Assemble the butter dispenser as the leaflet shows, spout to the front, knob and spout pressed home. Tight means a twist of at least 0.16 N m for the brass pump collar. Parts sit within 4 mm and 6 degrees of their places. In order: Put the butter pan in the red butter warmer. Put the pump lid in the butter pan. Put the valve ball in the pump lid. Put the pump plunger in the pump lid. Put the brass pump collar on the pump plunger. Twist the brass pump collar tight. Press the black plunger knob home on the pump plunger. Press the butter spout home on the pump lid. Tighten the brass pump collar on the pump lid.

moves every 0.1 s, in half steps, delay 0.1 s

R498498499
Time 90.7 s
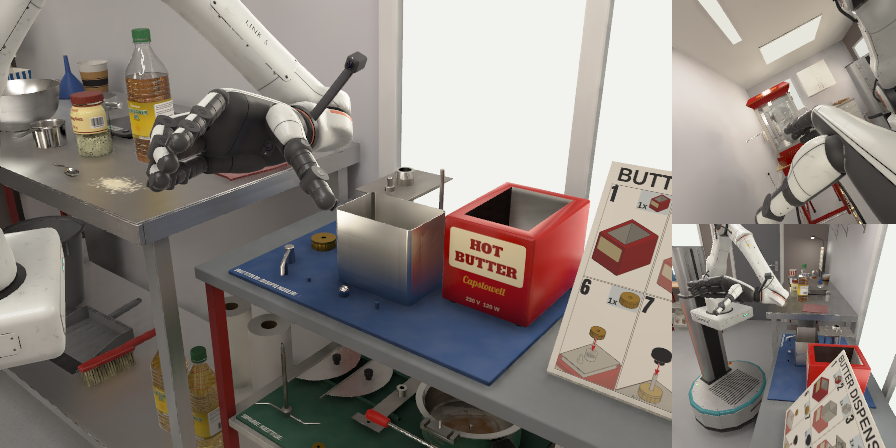C523 R480551418517522404413457475136t521485675i530648677m506649678r482650673l460647646e423485468

hold
Ri501500500m501500500r500485502l500497502
Ri503500500m502500500r501441491l502469509
Rm503500500r502417458l509424494
Ri502501500r503433425l510416454
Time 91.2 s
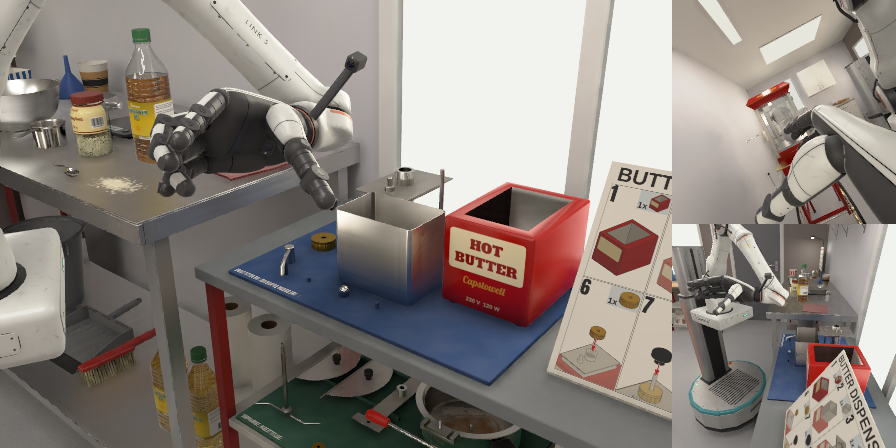C523 R480551418517522404413457475136t521485675i532648677m507649678r483604669l462623654e423485468

Rr502472437l506449436
Rr501496469l501488453
Rr501500493l500501483
Rr500500497l500502494
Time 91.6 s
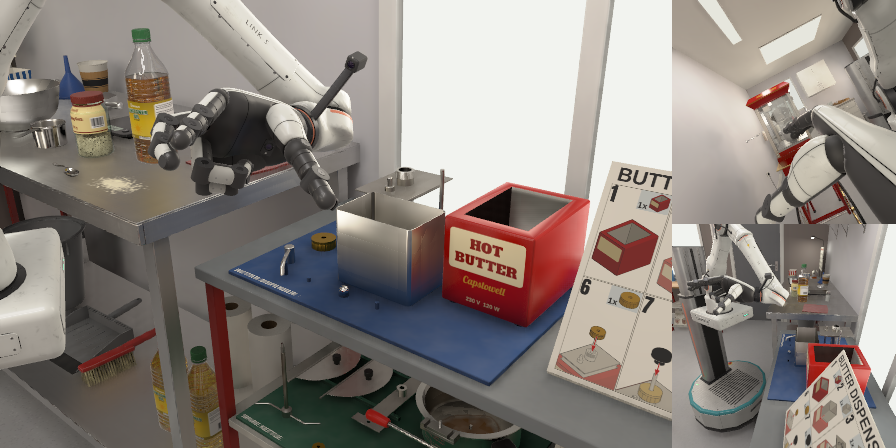C523 R480551418516522404413457475136t521484675i533648677m509649678r485557597l469554592e423485468

Rr500500498l501501496 B501498500
Rl501500497 B505491500
R499500497l501500498 B511482500
B516474500
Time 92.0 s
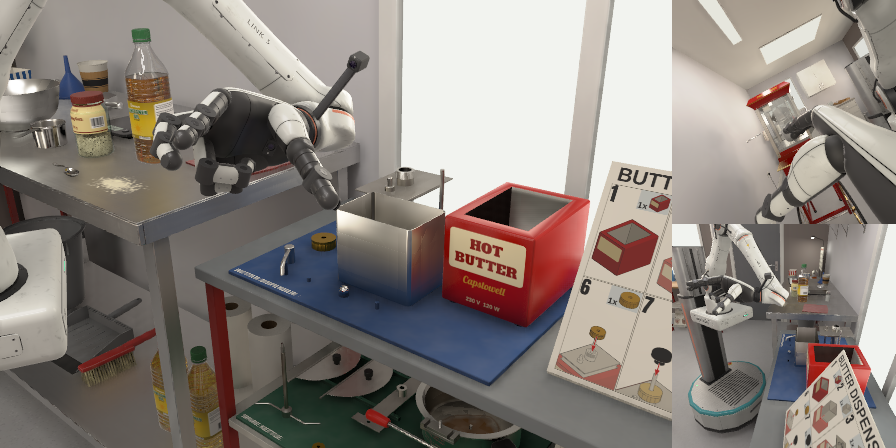C523 R481551417517522404413457475136t521484675i533648677m509649678r486557594l470555586e425485467

B520466500
B524459500
B528453500
B531448500
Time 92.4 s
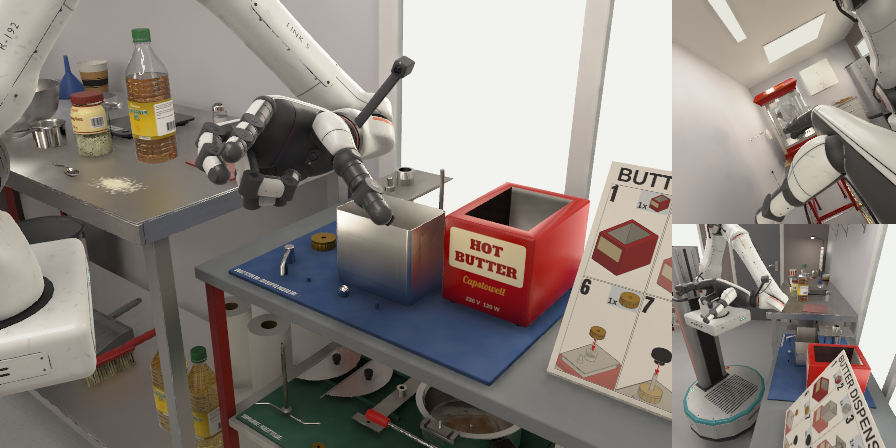C523 R496551405517522404413457475136t521484675i533648677m509649678r486557594l470555585e437485457

B532446500
B534443500
B534442500
B534442500
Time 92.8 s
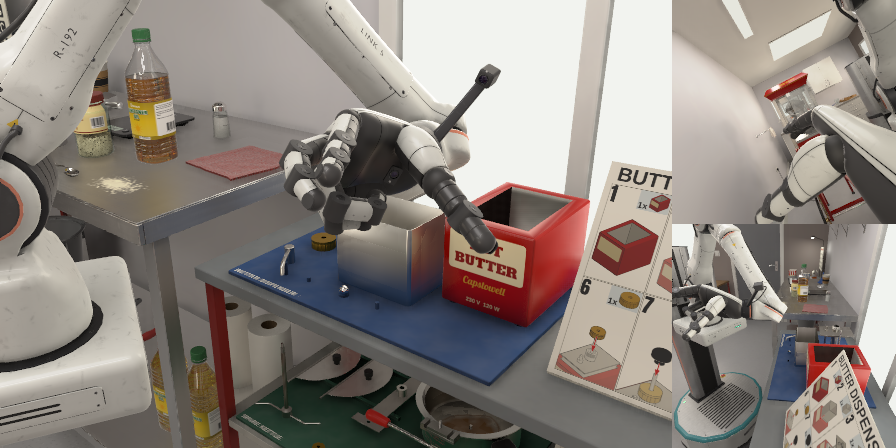C523 R518551387517522404414457475136t521484675i533648677m509649678r486557594l470555585e459485439

B534444499
B531448499
B528453500
B525458500
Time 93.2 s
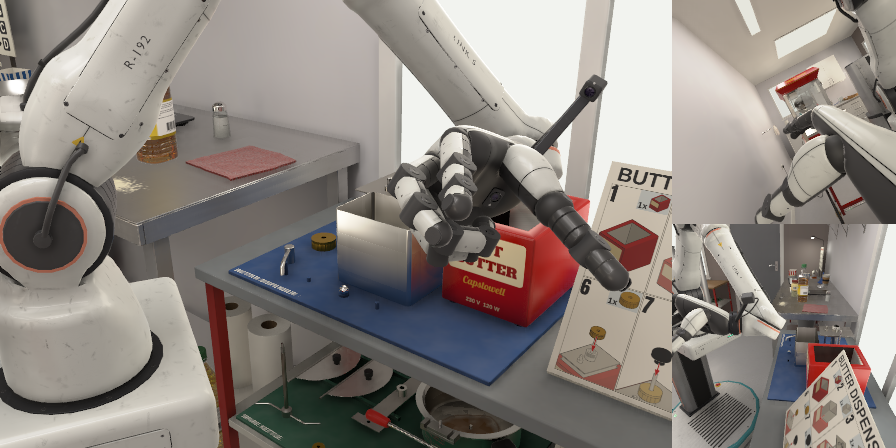C523 R540551369516522404413456475136t521484675i533648677m509649678r486557594l470555585e481485422

B521464500
B517472500
B512480500
B506490500
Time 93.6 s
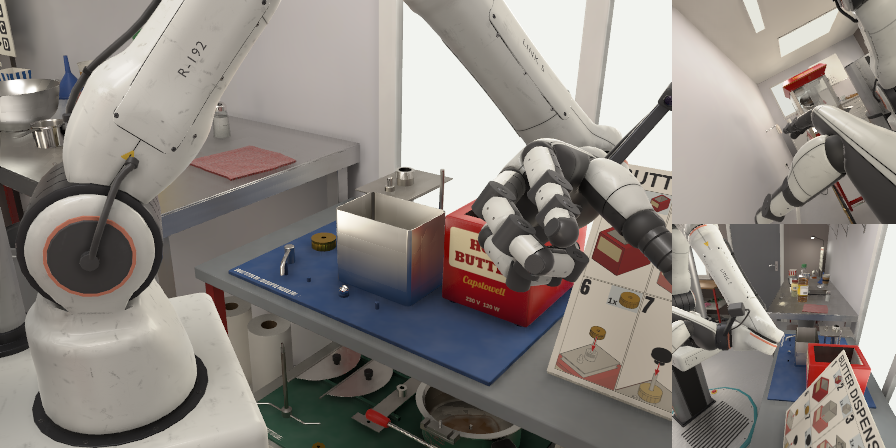C523 R553551359516522404413456475136t521484675i533648677m509649678r486557594l470555585e496485410

hold
hold
hold
hold
